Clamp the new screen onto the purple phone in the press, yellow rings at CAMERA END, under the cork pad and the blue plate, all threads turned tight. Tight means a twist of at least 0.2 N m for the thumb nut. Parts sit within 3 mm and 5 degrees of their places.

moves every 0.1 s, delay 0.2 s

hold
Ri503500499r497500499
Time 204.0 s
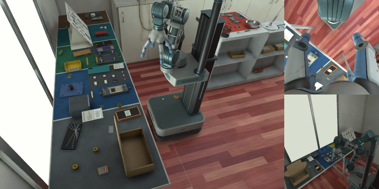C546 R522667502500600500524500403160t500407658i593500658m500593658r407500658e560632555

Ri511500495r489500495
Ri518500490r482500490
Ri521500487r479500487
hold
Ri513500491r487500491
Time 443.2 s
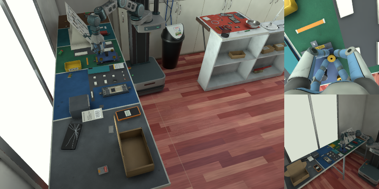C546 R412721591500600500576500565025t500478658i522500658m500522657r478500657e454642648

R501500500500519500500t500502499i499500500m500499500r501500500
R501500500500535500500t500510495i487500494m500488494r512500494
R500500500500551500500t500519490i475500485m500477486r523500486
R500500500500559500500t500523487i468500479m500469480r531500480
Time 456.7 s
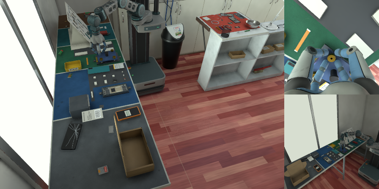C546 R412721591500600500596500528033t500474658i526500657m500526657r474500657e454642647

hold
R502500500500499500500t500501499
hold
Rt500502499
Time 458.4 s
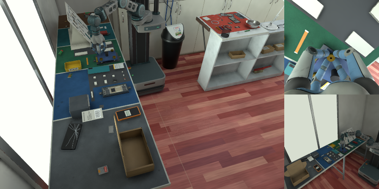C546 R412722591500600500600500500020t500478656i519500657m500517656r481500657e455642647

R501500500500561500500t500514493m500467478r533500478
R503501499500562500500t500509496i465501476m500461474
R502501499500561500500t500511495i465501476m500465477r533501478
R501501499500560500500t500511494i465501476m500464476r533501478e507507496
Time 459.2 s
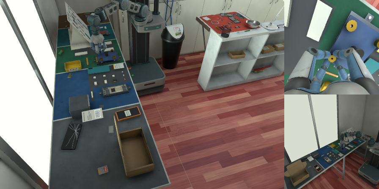C546 R412721591500600500484500401019t500483654i519500657m500520657r482500657e458645645

R500500499500560500500i466503476m500465476r533503477
R500500499500560500500t500511495i466504477r533503478
R500500499500561500500i466504477m500464476r533504478
R500500499500561500500i466504476m500465476r533504478
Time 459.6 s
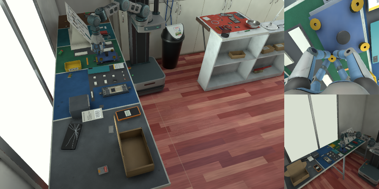C546 R412721591500600500415500447019t500482654i519500657m500520657r482500657e459647644

R500501499500561500500i466504476r533504477
R500501500500561500500i465504475m500463473r533504477
R501500500500561500500t500513493i466504477m500466476r533504478e503506498
R501500500500561500500i466504477r533504478
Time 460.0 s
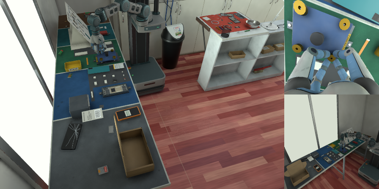C546 R412722591500600500405500530019t500480655i519500657m500518656r481500657e460648644

R502500499500561500500i466504476r533504477
R504500497500560500500t500519491i468504478m500472480r533504478
R503500494500560501500t500522490i470503480m500477484r531503479
R504501493500557501500t500523489i472503481m500478485r533503478
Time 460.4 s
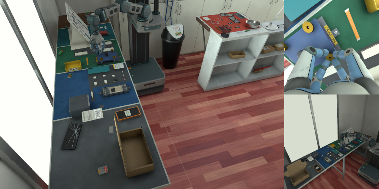C546 R411722592501600500462500592019t500473657i516500656m500511653r482500656e460650644

R503501492500537501500t500525487i472500480m500477484
R501501492500515501500
R501501492
R500501493
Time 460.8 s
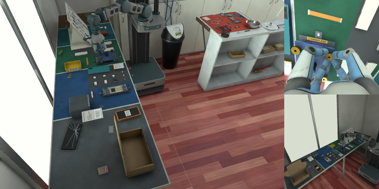C546 R412721593501600500533500594018t500473657i515500655m500511653r480500657e461651644

R500501493499500501500
hold
hold
hold
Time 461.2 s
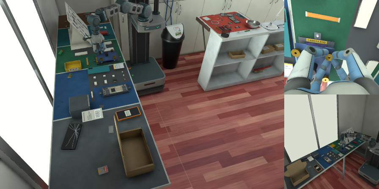C546 R412721593501600501535499594018t500474657i515500655m500511653r480500657e461651644

Rt500512495i485500492m500487493r518500491
Rt500499500i501500500m500499500r501500500
Rt500498500i502500500m500502500r498500500
Rt500495500i504500499m500503499r497500499
Rt500493500i511500500m500510500r491500499
Rt500497501i513500501m500513501r490500499
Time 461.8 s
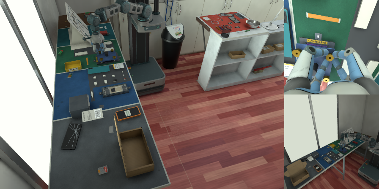C546 R412721592500600500536500593024t500473657i518500656m500516655r477500658e461651644

Ri513500502m500514502
Ri506500501m500509502r494500500
Rm500503501r498500500
Rt500501500m500501501
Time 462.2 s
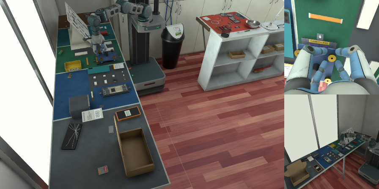C546 R412721591500600500535500594042t500469657i531500657m500530656r469500657e461651643

Rt500504499i495500499m500495499r505500499
Rt500507498i490500497m500490497r510500497
Rt500507497i489500496m500489496r511500496
R500497500t500491501i509500501m500509501r492500501
R500483500t500481502i521500503m500520503r480500503
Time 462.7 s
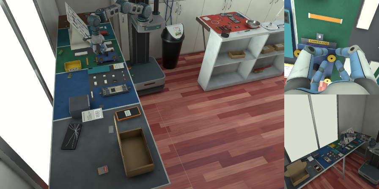C546 R412722591500600500535500594036t500472657i528500656m500528656r471500656e461651643

R501467501
R503455504e503488504
R507451510i505500500e508487505
R515456521e522482507
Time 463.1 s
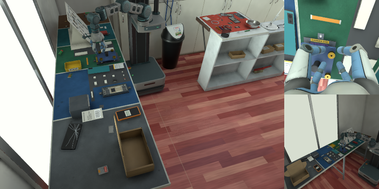C546 R412715591500600500535500594061t500459658i540500657m500539657r460500657e461649644

R522464531t500499500e534474514
R528473536m500501500e539473519
R527480538e537474523
R522486534
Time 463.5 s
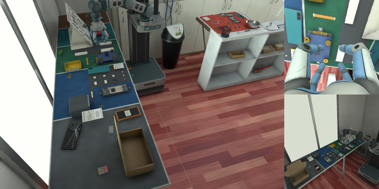C546 R417697599500600499535501594069t500456658i545500658m500544658r456500657e470643647

R518490526
R511495515
hold
hold
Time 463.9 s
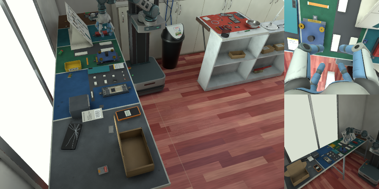C546 R427689612500600499535501593070t500455658i545500658m500544658r456500657e483635655

hold
hold
hold
hold
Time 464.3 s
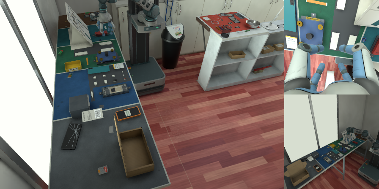C546 R428689613500600500535500594070t500455658i545500658m500544658r456500657e484633656

hold
hold
hold
hold
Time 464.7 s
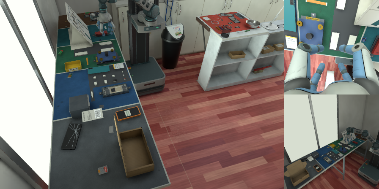C546 R428689613500600500535500594070t500455658i545500658m500544658r456500657e484633656

hold
hold
hold
hold
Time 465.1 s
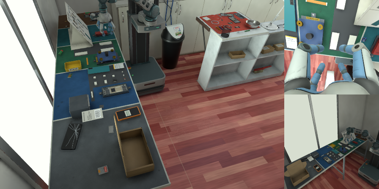C546 R428689613500600500535500594070t500455658i545500658m500544658r456500657e484633656

done
